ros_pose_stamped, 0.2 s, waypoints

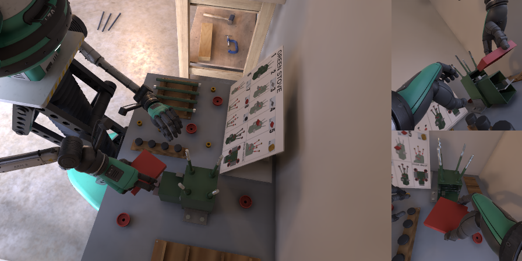R 313 -214 154, 17 34 -92, 89 -45 -1, 84, tips 17 -1 125, 22 98 126, 6 98 126, -10 43 56, -22 42 51. L 370 -61 127, 64 -65 -42, -29 30 -91, 60, tips 15 -9 124, 21 -85 126, 4 -85 125, -12 -85 122, -27 -87 110. Base. Camera 511 -445 883, -7 49 -87, 99 17 2
right_pose: {position: {x: 0.3134, y: -0.2139, z: 0.1538}, orientation: {x: -0.835, y: -0.514, z: -0.164, w: 0.105}}
right_gripper: {position: 0.0838}
right_thumb: {thumb_x: 0.0166, thumb_y: -0.0011, thumb_z: 0.1254}
right_index: {index_x: 0.0220, index_y: 0.0977, index_z: 0.1260}
right_middle: {middle_x: 0.0063, middle_y: 0.0977, middle_z: 0.1260}
right_ring: {ring_x: -0.0099, ring_y: 0.0433, ring_z: 0.0556}
right_little: {little_x: -0.0218, little_y: 0.0416, little_z: 0.0513}
left_pose: {position: {x: 0.3703, y: -0.0610, z: 0.1271}, orientation: {x: -0.318, y: 0.780, z: -0.498, w: 0.204}}
left_gripper: {position: 0.0603}
left_thumb: {thumb_x: 0.0152, thumb_y: -0.0094, thumb_z: 0.1245}
left_index: {index_x: 0.0210, index_y: -0.0846, index_z: 0.1255}
left_middle: {middle_x: 0.0040, middle_y: -0.0847, middle_z: 0.1254}
left_ring: {ring_x: -0.0125, ring_y: -0.0849, ring_z: 0.1216}
left_little: {little_x: -0.0271, little_y: -0.0867, little_z: 0.1095}
base: {forward: 0.0000, left: 0.0000, turn_left: 0.000}

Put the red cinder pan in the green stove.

right_pose: {position: {x: 0.3207, y: -0.2129, z: 0.1556}, orientation: {x: -0.891, y: -0.409, z: -0.180, w: 0.083}}
right_gripper: {position: 0.0688}
right_thumb: {thumb_x: 0.0176, thumb_y: 0.0429, thumb_z: 0.1214}
right_index: {index_x: 0.0205, index_y: 0.0722, index_z: 0.1272}
right_middle: {middle_x: 0.0066, middle_y: 0.0756, middle_z: 0.1245}
right_ring: {ring_x: -0.0100, ring_y: 0.0436, ring_z: 0.0554}
right_little: {little_x: -0.0212, little_y: 0.0407, little_z: 0.0520}
left_pose: {position: {x: 0.3701, y: -0.0608, z: 0.1272}, orientation: {x: -0.318, y: 0.780, z: -0.498, w: 0.204}}
left_gripper: {position: 0.0601}
left_thumb: {thumb_x: 0.0154, thumb_y: -0.0088, thumb_z: 0.1245}
left_index: {index_x: 0.0210, index_y: -0.0844, index_z: 0.1255}
left_middle: {middle_x: 0.0040, middle_y: -0.0854, middle_z: 0.1253}
left_ring: {ring_x: -0.0125, ring_y: -0.0853, ring_z: 0.1216}
left_little: {little_x: -0.0271, little_y: -0.0866, little_z: 0.1095}
base: {forward: 0.0000, left: 0.0002, turn_left: 0.000}
